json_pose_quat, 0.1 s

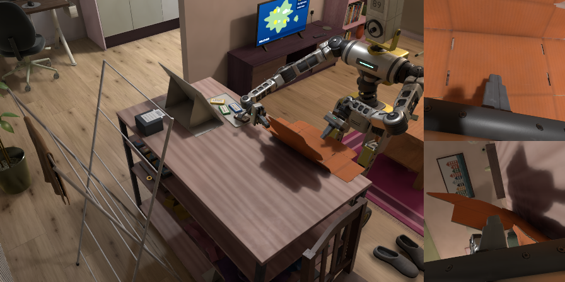R 584 -180 969, 19 98 -9, 0 -9 -100, 0. L 373 16 914, 65 -11 -76, -18 -98 -1, 0. Base. Camera 1688 813 2058, -47 -62 -63, -79 61 -1
{"right": {"position": [0.584, -0.180, 0.969], "rotation": [0.670, -0.736, 0.066, -0.072], "gripper": 0.000}, "left": {"position": [0.373, 0.016, 0.914], "rotation": [0.028, 0.933, -0.086, 0.349], "gripper": 0.000}, "base": [0.000, 0.000, 0.000]}

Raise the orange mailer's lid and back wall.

{"right": {"position": [0.564, -0.216, 0.970], "rotation": [0.655, -0.750, 0.040, -0.080], "gripper": 0.040}, "left": {"position": [0.338, 0.027, 0.917], "rotation": [0.029, 0.953, -0.123, 0.276]}}
